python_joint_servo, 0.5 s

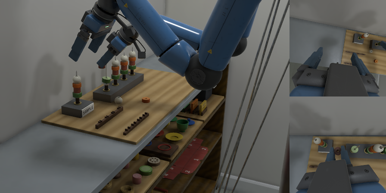R joints -4 3 105 -3 -67 5, 594 -189 182, 66 0 -76, -1 -100 -1, 22. L joints -12 13 122 0 -105 0, 549 118 308, 49 -10 -87, -21 -98 0, 94. Torso joints 803. Base. Camera 108 1289 651, 20 -91 -36, -97 -22 2
right.servo_j([-0.071, 0.053, 1.837, -0.050, -1.177, 0.083])
right.gripper.move(0.022)
left.servo_j([-0.207, 0.227, 2.134, -0.001, -1.837, -0.004])
left.gripper.move(0.094)
torso.move(0.803)
base.move(0.000, 0.000, 0.000)

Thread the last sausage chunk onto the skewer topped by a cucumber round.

right.servo_j([0.073, 0.091, 1.863, -0.029, -1.240, 0.045])
right.gripper.move(0.021)
left.servo_j([-0.206, 0.227, 2.135, -0.001, -1.837, -0.004])
